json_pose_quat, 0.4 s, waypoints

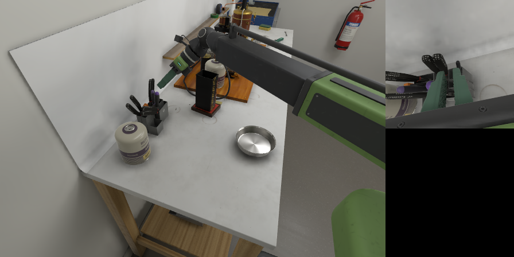R 449 822 153, -32 63 -71, 94 12 -32, 14. Camera -206 435 595, 69 26 -68, 36 -93 1
{"arm": {"position": [0.449, 0.822, 0.153], "rotation": [0.363, -0.652, -0.656, -0.116], "gripper": 0.014}}

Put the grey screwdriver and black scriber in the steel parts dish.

{"arm": {"position": [0.449, 0.822, 0.113], "rotation": [0.371, -0.649, -0.653, -0.119]}}
